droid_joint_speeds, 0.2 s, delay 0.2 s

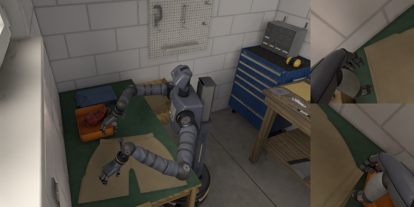R joints 86 11 -75 90 -127 88 -117, 575 60 270, -1 0 -100, 98 21 0, 59, tips 15 11 124, 21 84 126, 4 85 125, -12 85 122, -27 87 109. L joints 64 70 -39 95 65 -84 28, 563 463 305, -1 0 -100, -98 -20 1, 51, tips 16 -17 124, 21 -82 126, 4 -84 125, -12 -85 122, -28 -87 109. Torso joints 539. Base. Camera 458 1252 1333, -13 -81 -58, -99 16 1

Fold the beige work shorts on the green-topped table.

[-0.01, -0.15, -0.07, -0.29, -0.09, -0.06, 0.03, 0.38, 0.000, 0.000, 0.000, 0.000, 0.000, 0.000, 0.000, 0.000, 0.000, 0.000, 0.000, 0.000, 0.000, 0.000, 0.000, 0.16, -0.42, -0.12, -0.69, -0.12, 0.20, -0.45, 0.38, 0.000, 0.000, 0.000, 0.000, 0.000, 0.000, 0.000, 0.000, 0.000, 0.000, 0.000, 0.000, 0.000, 0.000, 0.000, 0.002, 0.000, 0.000, 0.00]
